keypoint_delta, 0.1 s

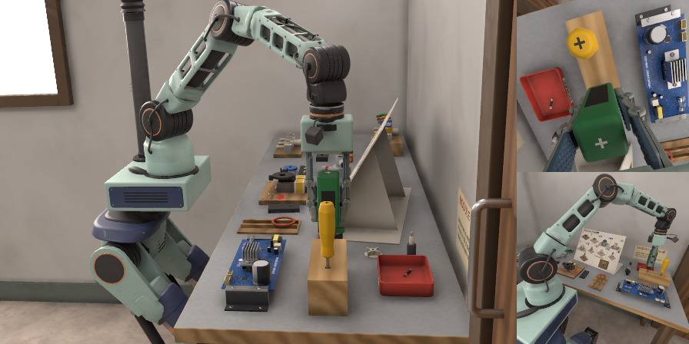R 116 403 1115, 0 100 0, -99 0 13, 41. Base. Camera 556, -1 28 96, 100 5 0

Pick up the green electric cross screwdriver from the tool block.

R500474500491500501509500499 B500500500
